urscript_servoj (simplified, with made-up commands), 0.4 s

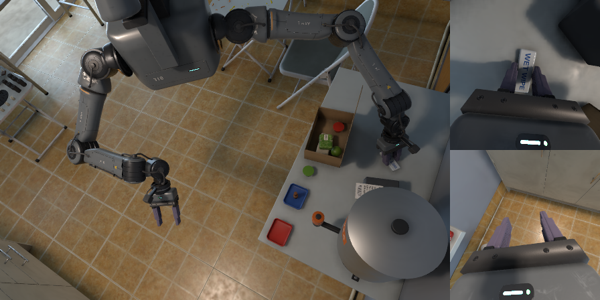R joints 43 37 -58 115 -64 -77 -49, 535 -153 157, 74 -9 -67, -12 -99 0, 60. L joints 42 80 -73 65 -40 6 -89, 413 707 20, 30 7 -95, 23 -97 0, 32. Torso joints 476. Base. Camera 845 258 1217, -46 -14 -88, 12 97 -22
right: servoj([0.7428, 0.6504, -1.0145, 2.0037, -1.1219, -1.3442, -0.8480])
right: rq_move(91)
left: servoj([0.7265, 1.3901, -1.2798, 1.1303, -0.7001, 0.0999, -1.5596])
left: rq_move(167)
set_torso([0.476])
set_base([0.000, 0.000, 0.0000])

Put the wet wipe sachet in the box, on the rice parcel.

left: rq_move(185)
set_base([0.000, 0.000, 0.0004])
